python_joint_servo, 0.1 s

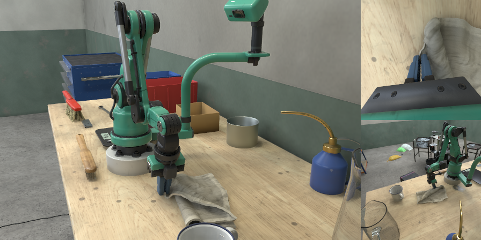R joints -21 26 165 2 106 4, 179 73 18, -26 -7 -96, -28 96 1, 4. Camera 881 23 410, -94 12 -30, 13 99 -1
arm.servo_j([-0.361, 0.462, 2.878, 0.028, 1.842, 0.078])
arm.gripper.move(0.004)

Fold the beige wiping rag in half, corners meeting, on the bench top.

arm.servo_j([-0.377, 0.396, 2.827, 0.026, 1.834, 0.086])
arm.gripper.move(0.005)
